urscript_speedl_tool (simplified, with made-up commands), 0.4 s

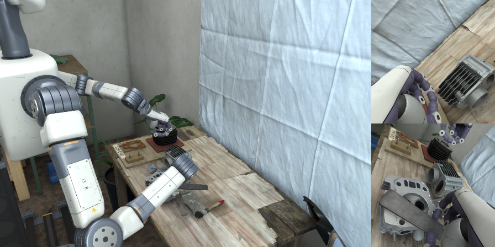R -38 698 929, -7 98 18, -2 -18 98, 12, tips 17 28 108, 19 65 108, 6 45 63, -10 43 56, -22 42 51. L -105 615 1178, 4 100 3, -94 5 -35, 0, tips 17 -39 106, 20 -51 108, 7 -44 68, -10 -41 61, -21 -40 55. Base. Camera 764, 0 42 91, 100 0 0

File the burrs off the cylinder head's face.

right: speedl(in_tool([0.096, -0.047, -0.003, -0.02, 0.00, -0.06]), a=5)
right: rq_move(255)
right: set_thumb([0.000, 0.000, 0.000])
right: set_index([0.000, 0.000, 0.000])
right: set_middle([0.000, 0.000, 0.000])
right: set_ring([0.000, 0.000, 0.000])
right: set_little([0.000, 0.000, 0.000])
left: speedl(in_tool([0.000, 0.000, 0.000, 0.00, 0.00, 0.00]), a=5)
left: rq_move(254)
left: set_thumb([0.000, 0.000, 0.000])
left: set_index([0.000, 0.000, 0.000])
left: set_middle([0.000, 0.000, 0.000])
left: set_ring([0.000, 0.000, 0.000])
left: set_little([0.000, 0.000, 0.000])
set_base([0.000, 0.000, 0.000])
